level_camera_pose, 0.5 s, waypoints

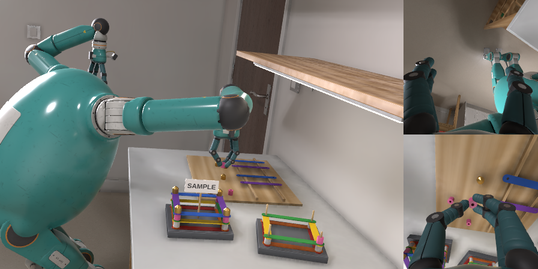R 122 454 1415, 1 100 1, 93 -1 38, 5, tips 0 -11 145, 12 11 146, -12 11 146. L -410 301 1837, 0 100 -1, 57 -1 -82, 126, tips 0 75 145, 12 -74 147, -12 -74 147. Base. Camera 537, 3 25 97, 99 -11 0
R531614604501600501593499538005t500500500i500500500m500500500 L398575709500600499557499418126t500500500i500500500m500500500 B500500500

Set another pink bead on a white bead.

R545610559503600501593497537000t500507497i500495498m500494498
